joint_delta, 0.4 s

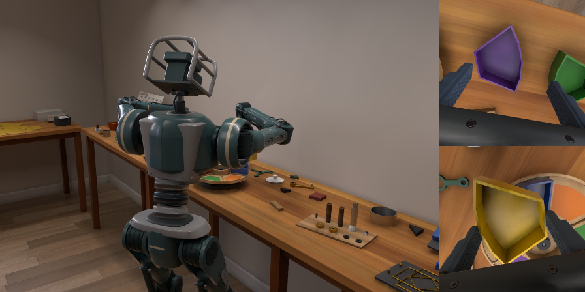R joints 86 16 -76 74 -97 102 136, 528 -58 1014, -1 -1 -100, -98 -20 1, 84. L joints 104 44 -112 81 102 -80 4, 538 281 973, 0 0 -100, 49 87 0, 101. Torso joints 406. Base. Camera -1247 -729 1530, 88 40 -25, 41 -91 0

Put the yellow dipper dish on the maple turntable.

R520322487287478471577490 L500499500500500500501500 B500500500
